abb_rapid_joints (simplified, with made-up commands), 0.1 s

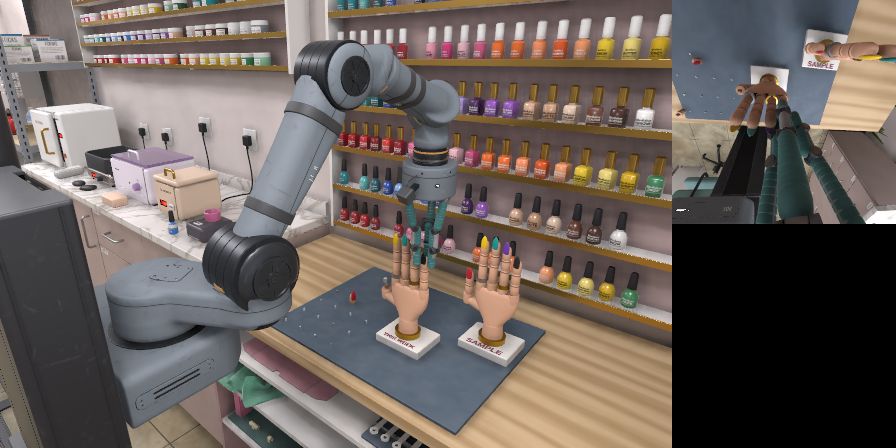R joints 59 -54 26 88 -20 75 -76, 532 -163 220, 3 2 -100, 76 -65 1, 17. Torso joints 761. Base. Camera -187 -622 620, 67 65 -36, 69 -72 -2
MoveAbsJ [58.7,-53.6,26.3,88.4,-19.9,75.4,-76.1], v10, fine, tool0;
g_MoveTo 17.4;
Set_torso [761.4];
Set_base [0.0,0.0,0.0];

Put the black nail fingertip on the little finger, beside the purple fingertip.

MoveAbsJ [58.8,-53.7,26.3,88.6,-19.8,75.2,-76.1], v20, fine, tool0;
g_MoveTo 30.8;
Set_base [0.0,0.2,0.0];
